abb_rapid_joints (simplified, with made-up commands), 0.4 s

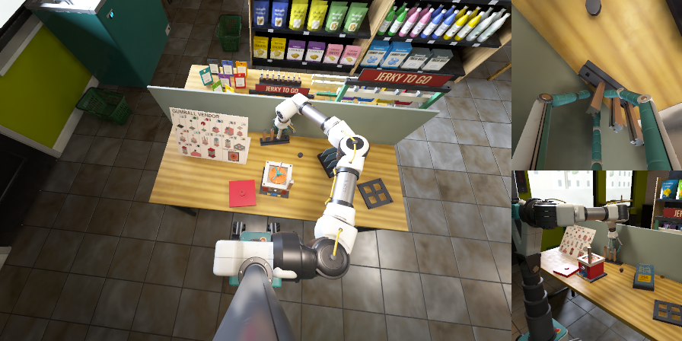R joints 90 26 -105 62 -93 65 114, 715 -130 105, 22 -2 -98, -24 97 -8, 31, tips 0 -22 199, 19 11 200, -19 11 200. Torso joints 366. Base. Camera 60 -5 1126, 36 1 -93, 3 -100 0
MoveAbsJ [89.5,26.2,-105.3,61.9,-93.4,65.2,113.9], v10, fine, tool0;
g_MoveTo 31.4;
Set_thumb [0.0,-22.2,199.5];
Set_index [18.8,10.8,199.5];
Set_middle [-19.3,11.2,199.6];
Set_torso [366.2];
Set_base [0.0,0.0,0.0];

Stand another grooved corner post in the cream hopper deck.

MoveAbsJ [89.1,26.2,-105.4,61.8,-93.7,64.6,114.1], v20, fine, tool0;
g_MoveTo 25.3;
Set_thumb [0.0,-17.2,199.5];
Set_index [14.8,7.8,199.5];
Set_middle [-15.3,8.2,199.6];
